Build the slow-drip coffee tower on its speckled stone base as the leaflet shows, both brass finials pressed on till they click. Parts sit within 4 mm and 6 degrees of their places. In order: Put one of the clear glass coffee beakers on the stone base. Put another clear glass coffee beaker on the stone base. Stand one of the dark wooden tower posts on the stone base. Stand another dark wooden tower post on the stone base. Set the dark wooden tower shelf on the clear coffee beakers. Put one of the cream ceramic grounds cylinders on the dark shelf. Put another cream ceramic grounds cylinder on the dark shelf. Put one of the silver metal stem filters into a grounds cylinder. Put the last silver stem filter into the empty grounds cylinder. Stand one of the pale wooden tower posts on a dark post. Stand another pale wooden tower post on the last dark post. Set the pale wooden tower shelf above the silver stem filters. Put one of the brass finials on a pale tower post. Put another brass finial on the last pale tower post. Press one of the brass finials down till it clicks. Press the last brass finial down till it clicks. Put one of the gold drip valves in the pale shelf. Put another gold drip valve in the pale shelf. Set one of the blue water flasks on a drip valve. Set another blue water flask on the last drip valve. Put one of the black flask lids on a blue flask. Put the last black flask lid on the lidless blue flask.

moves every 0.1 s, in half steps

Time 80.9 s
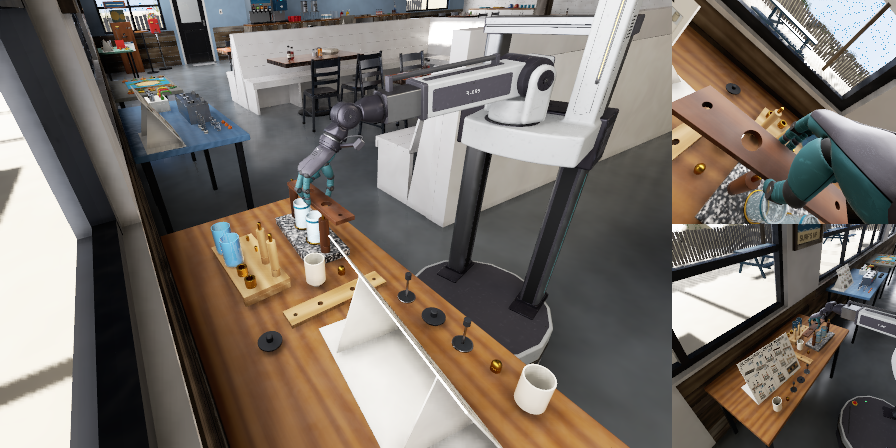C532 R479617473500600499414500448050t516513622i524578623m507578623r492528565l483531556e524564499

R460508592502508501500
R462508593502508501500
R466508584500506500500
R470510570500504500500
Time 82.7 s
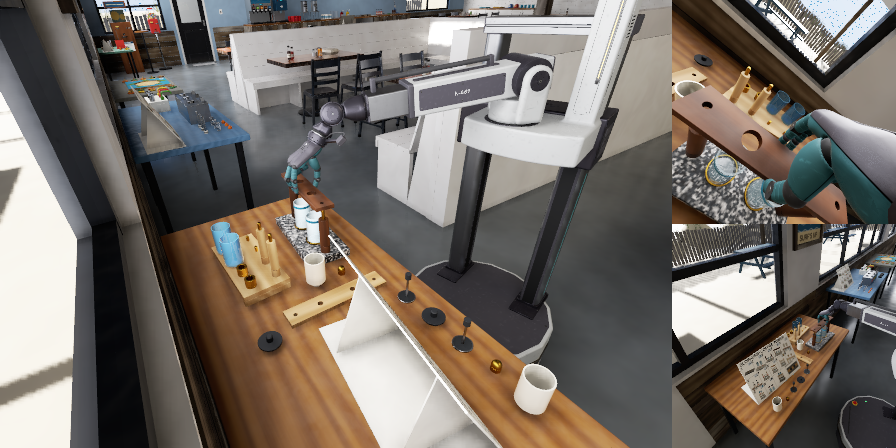C532 R469622499500600500411500454050t516513622i524578623m507578623r492528565l483531556e517569519

R500504500
R500510500502498501500t500523494
R501512498
R501514498502500501500
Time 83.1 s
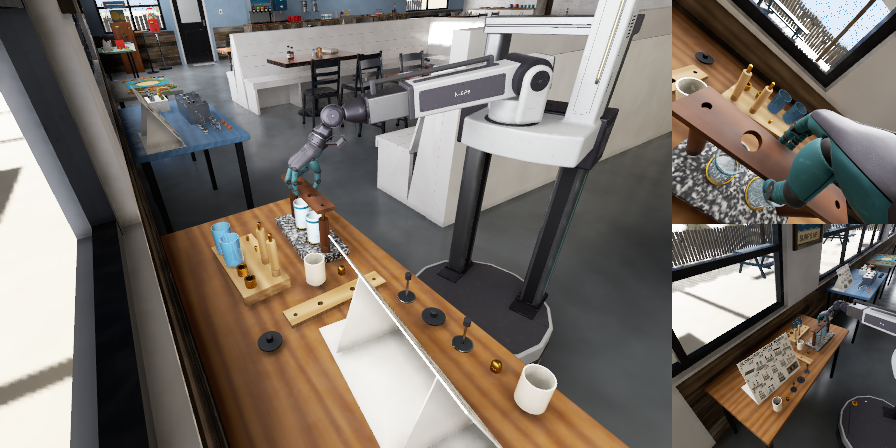C532 R469624499499600500412499453050t515513622i524578623m507579623r492528565l483531556e517570519

R500516500
R498516499
R498510499
hold
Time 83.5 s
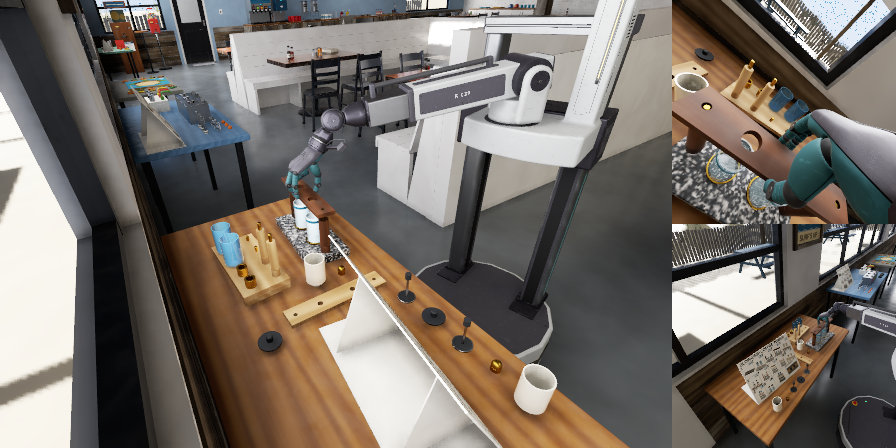C532 R469627499499600501411499454050t515513622i524578623m507579623r492528565l483531556e517573518

hold
hold
R499512497
R499524497t501518496i499489499m499491498
R499526497t500506500i500496500m500497500r500500499
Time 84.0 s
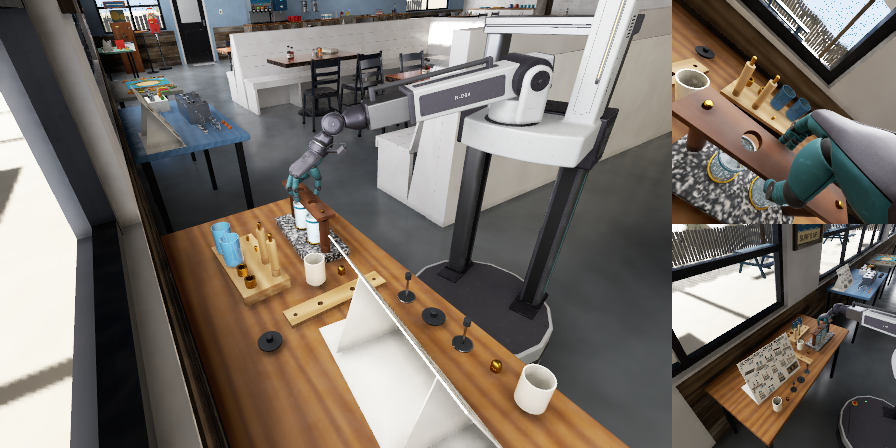C532 R469630499499600501411500454050t515513622i524579623m506579623r492528565l483531556e517575518

R500520500t500499500i500501500m500501500r500500501l500500501
R500512500r499500500l500500499
Ri500501500m500501500r500500499l501500500
Rt500499500i500501500m500501500r500500499l501500500
R499500497t500497500i500503500m500503500l500500501
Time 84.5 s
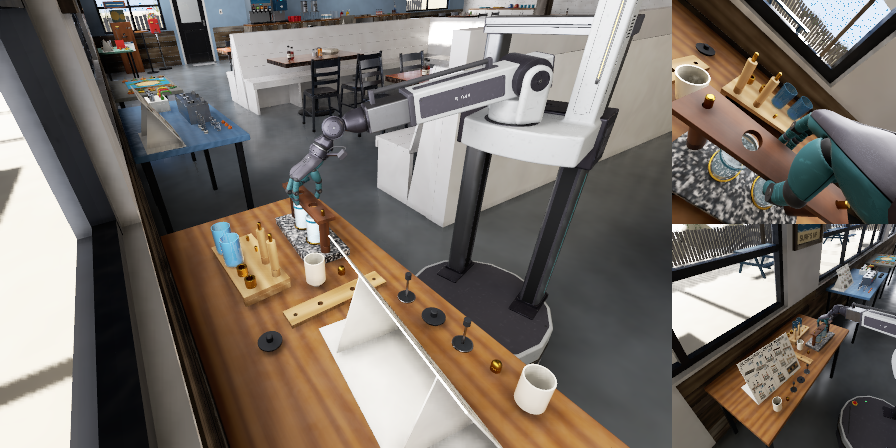C532 R469632499499600501411499454055t515511623i524581623m507581623r492528565l483531556e517577518

Rt500494500i500507500m500507500r500500503l500500505
Rt500492500i500509500m500509500r500500505
Rt500495500r499502508l500501509
Rm500504500r499502506l499501506
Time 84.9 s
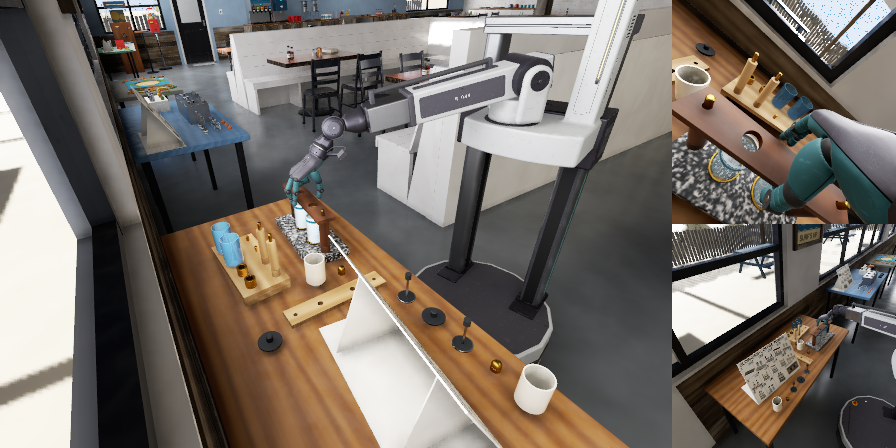C532 R469632499499600501411499454071t515504623i524590623m507589623r492529571l483531561e517577518

R498498499i500501500r500501503
R500482500r500501503l500500502
R500462496r500501503l500501502
R502442472500506500500r500501503l500501505
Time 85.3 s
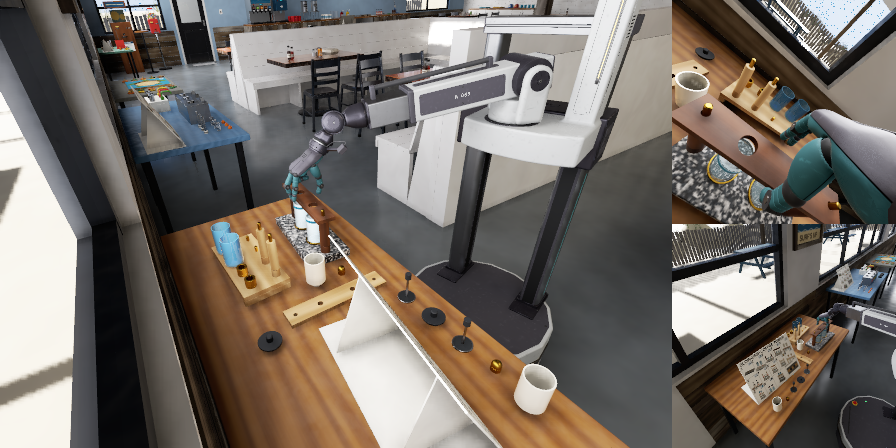C532 R469626498499600501411499454072t515503623i524591623m507591623r491531576l482532566e517574518

R507434445500512500500r500501502
R512456417500516500500
R514488398501516498500
R517508388501516498500
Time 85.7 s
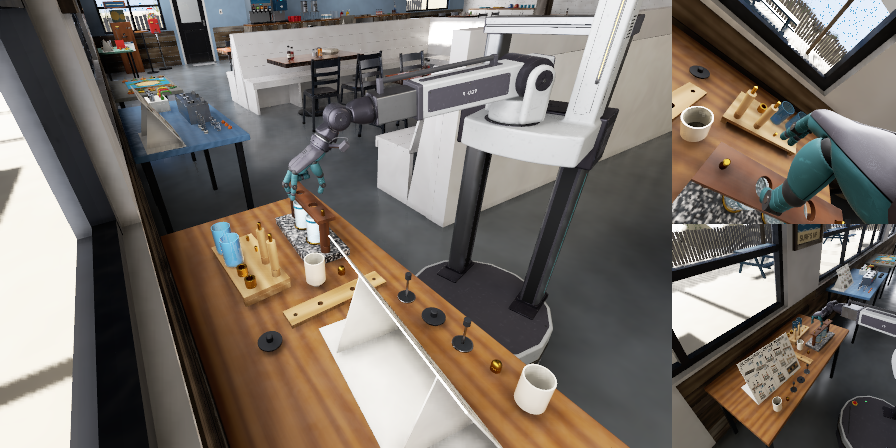C532 R472619480500600501406500465072t515503623i524591623m507591623r492531578l482532570e520566503

R517512386498516499500
R517514388497516501500
R516518390500516500500
R514530393500518500500
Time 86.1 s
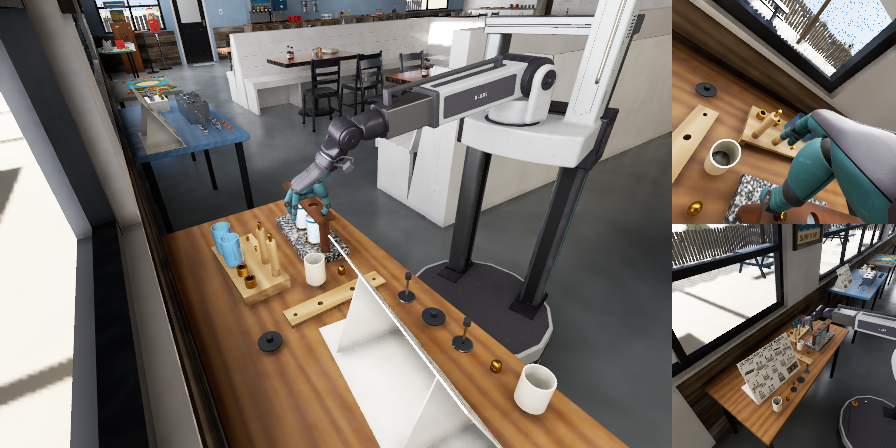C532 R475623456500600501403500476072t515503623i524591623m507591623r492532578l482532570e523569480

R514546402498516499500
R510566429498514499500
R507578459498514499500
R502570481
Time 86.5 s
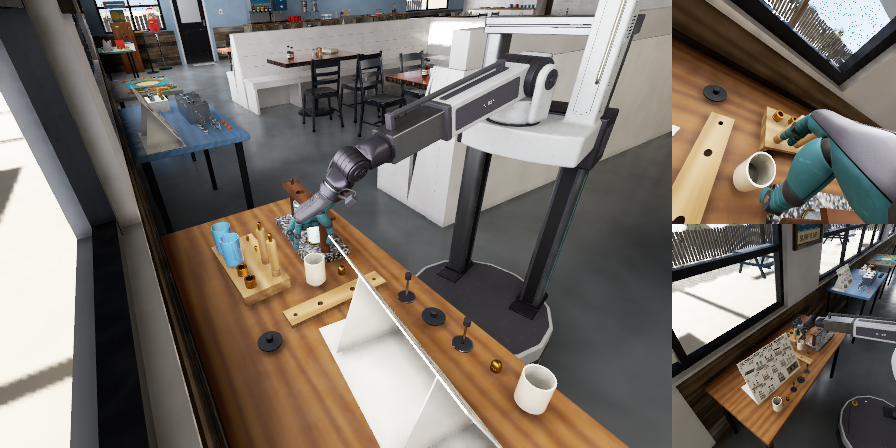C532 R477635443501600500401501486072t515503623i524591623m507591623r492532578l482532570e524580464

R500550496500504500500
R500524500
R500508500
hold
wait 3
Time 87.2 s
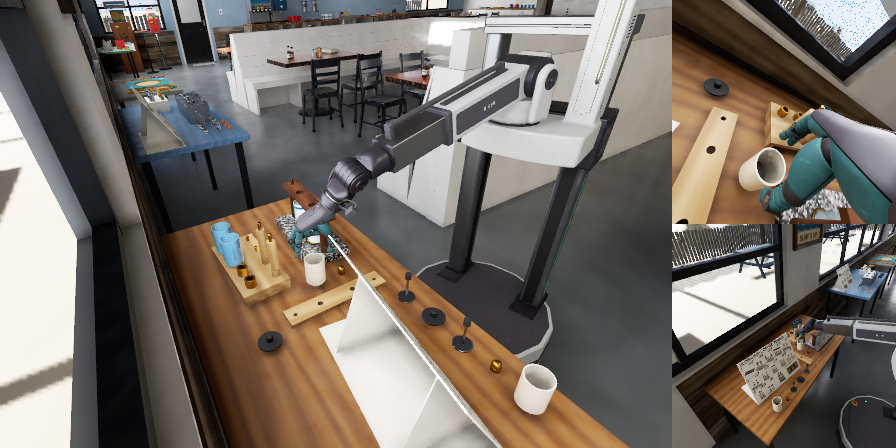C532 R477642442501600500401501488072t515503623i524591623m507591623r492532578l482532570e524585463

R497500501
hold
hold
hold
R500522500499500502500
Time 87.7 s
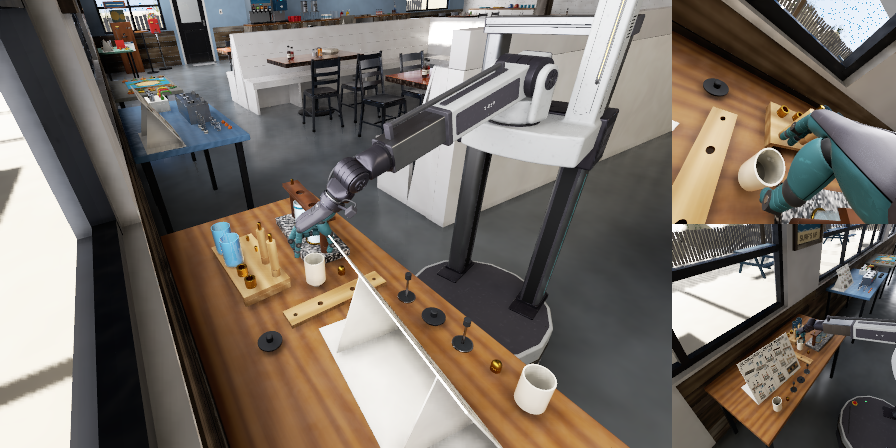C532 R477642443501600500401501488072t515503623i524591623m507591623r492532578l482532570e524585463

R501544498t500502499i500499500m500499499
R501550498t500505500i500495501m500495500
R500540500t500508500i500492501m500492500
R500522500t500510500i500495500m500490500
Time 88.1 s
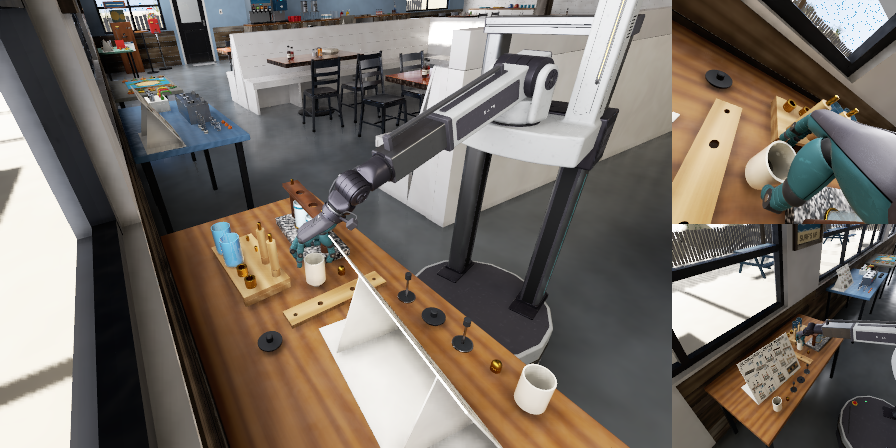C532 R477651442500600500401500488063t515508622i524586623m507586623r492532578l482532570e524593463

R500508500t500509500i500494500m500495500
Rt500504500i500501500
Rt500499500m499498500r500500499
Rt500506499i499498500m499494499r500499496l501500497
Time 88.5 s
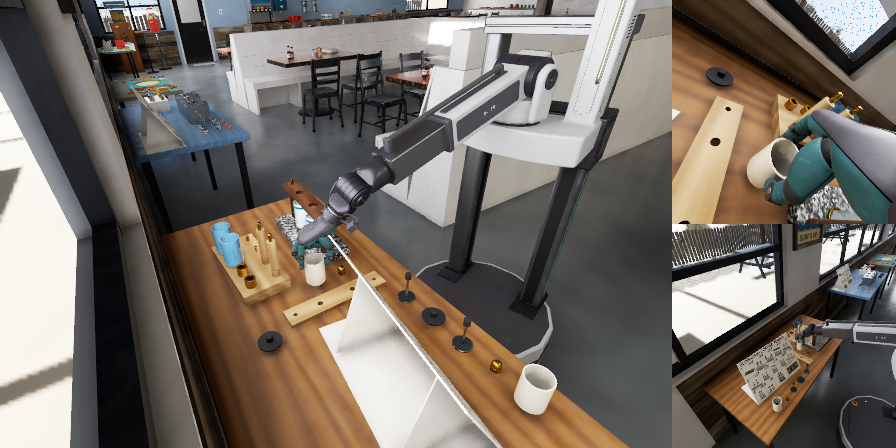C532 R478652443500600500401500488054t515514622i524584623m507581623r492532578l482532570e524594463

Rt501513497i499493500m499491498l501499496
Rr500499496l502499496
Rt501515497i500492499m500489498r500499496l502499496
Rt500515497m500489498r500499496l501500496
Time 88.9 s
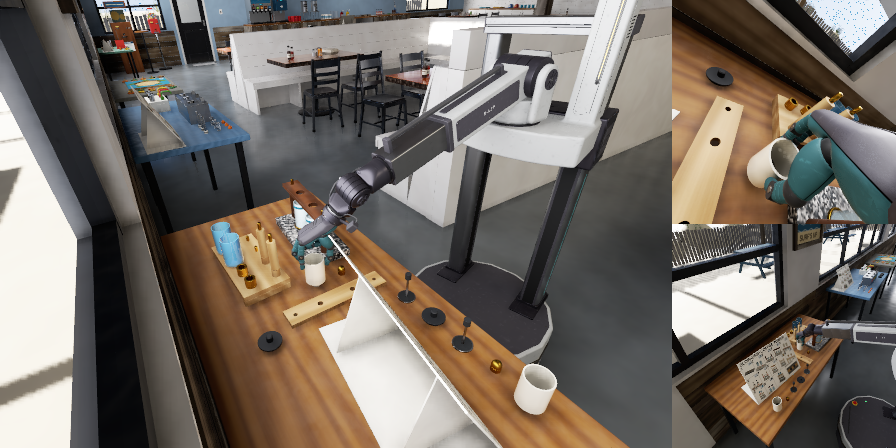C532 R477652443500600500401500488049t516515622i523580623m506579622r492530574l483531565e524594463

Rt500516497m500488498r500499496l501499496
R498496499t500517497r500499496l501499496
R498482499r500499496l501500496
R499462502r500499496
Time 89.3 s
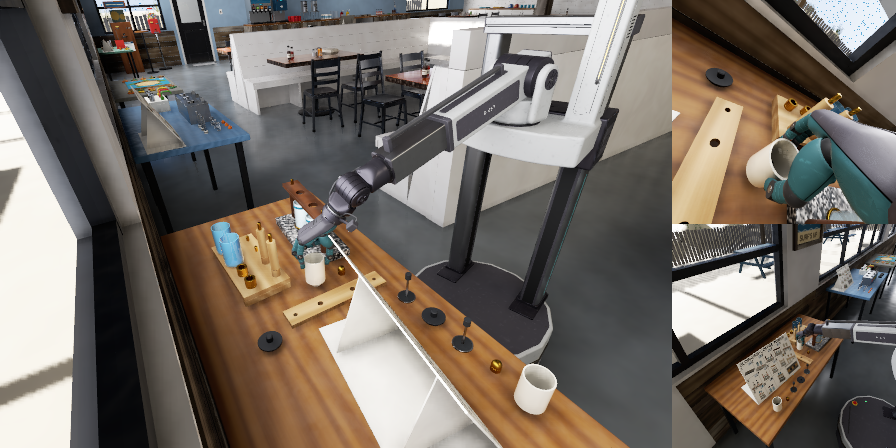C532 R477650442500600500401500488048t515515622i524579623m506578623r492529569l484530559e524593463

R493436510r500499496
R486416520r500500496l500500499
R472412535
R459422553
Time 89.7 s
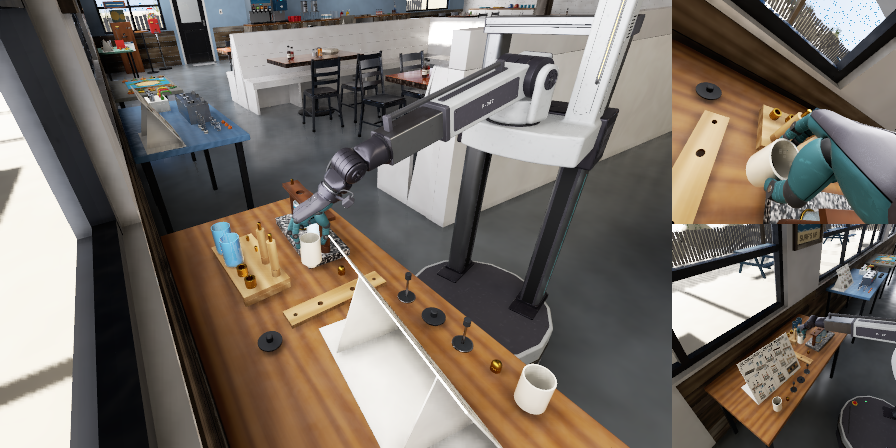C532 R474635447500600500401500488048t515515622i524579623m506578623r492529566l484531557e522579467

R449436569r500500497
R445448578
R448456584
R457458588
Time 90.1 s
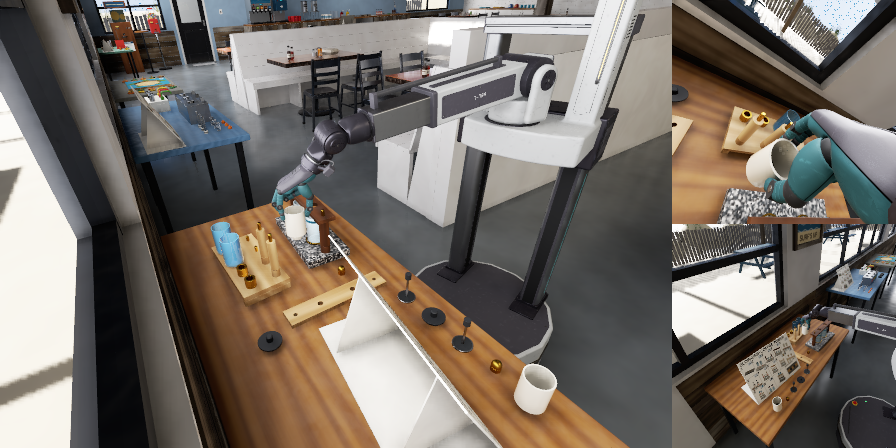C532 R464623463500600500401500488048t515515622i524579623m506578623r492528565l484531557e513569481

R471456592
R482456596
R495458598
R504460597
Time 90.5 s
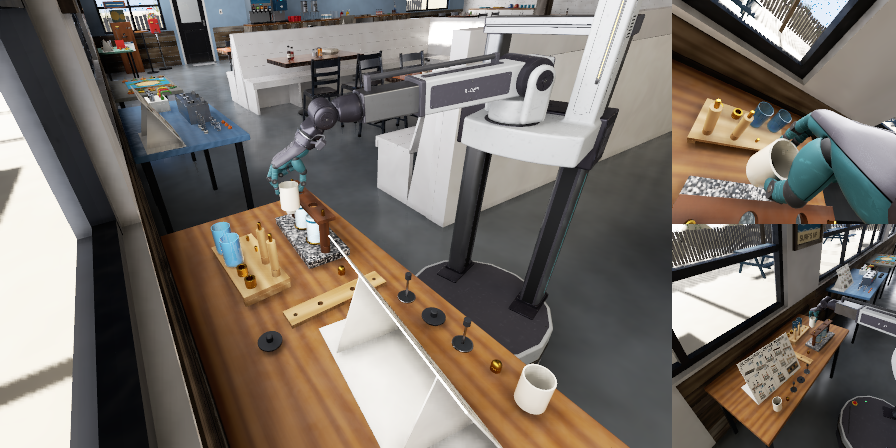C532 R460613484500600500401500488048t515515622i524579623m506578623r492528565l483531557e511561498

R510462598
R513464597
R514478589
R514496576
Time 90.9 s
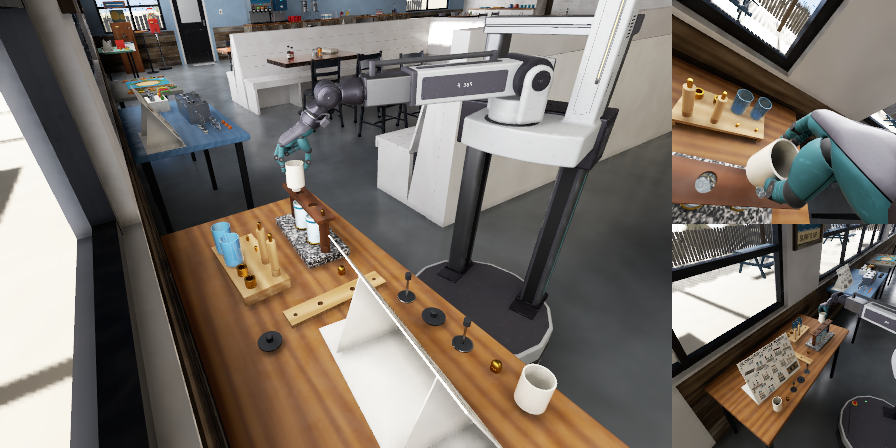C532 R463606504500600499401500488048t515515622i524579623m506578623r492528565l483531557e515556516

R509516546
R503528517
R499522502
hold
